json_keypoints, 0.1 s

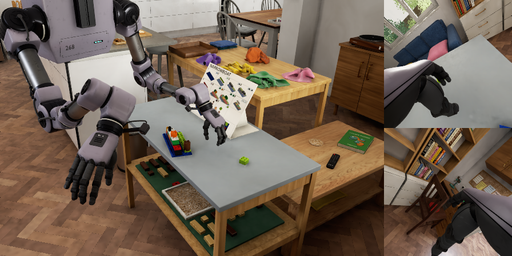R 662 -348 341, 6 -29 -96, 52 -81 27, 96, tips 15 -12 123, 26 105 124, 5 106 125, -16 106 122, -40 102 103. L 420 379 90, 0 0 -100, -100 -3 0, 55, tips 15 -12 124, 24 -81 125, 5 -82 125, -11 -40 66, -27 -38 59. Base. Camera 1295 -698 869, -61 65 -46, 73 69 1
{"right": {"points": [655.7, -313.7, 455.9, 632.3, -301.0, 325.3, 692.4, -395.0, 356.9], "thumb": [15.0, -12.1, 123.1], "index": [25.9, 105.4, 124.4], "middle": [5.0, 106.3, 125.3], "ring": [-16.1, 106.2, 121.7], "little": [-39.7, 102.0, 103.2]}, "left": {"points": [419.2, 379.9, 209.7, 382.3, 378.2, 89.6, 456.8, 380.7, 89.8], "thumb": [14.7, -12.0, 124.1], "index": [23.6, -81.2, 125.1], "middle": [5.0, -81.9, 125.1], "ring": [-11.3, -40.1, 65.7], "little": [-27.0, -37.6, 59.2]}, "base": [0.0, 0.0, 0.000]}

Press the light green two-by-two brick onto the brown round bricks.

{"right": {"points": [656.0, -313.7, 455.7, 632.5, -300.9, 325.1, 692.6, -395.0, 356.6], "thumb": [15.0, -12.0, 123.1]}, "left": {"points": [471.1, 402.7, 207.7, 434.7, 400.8, 87.4, 509.2, 404.7, 87.9], "thumb": [14.8, -12.0, 124.1], "index": [23.7, -81.4, 125.1], "middle": [5.0, -82.3, 125.3], "ring": [-11.5, -40.4, 66.0], "little": [-27.1, -37.5, 59.0]}, "base": [-0.1, 0.0, 0.000]}
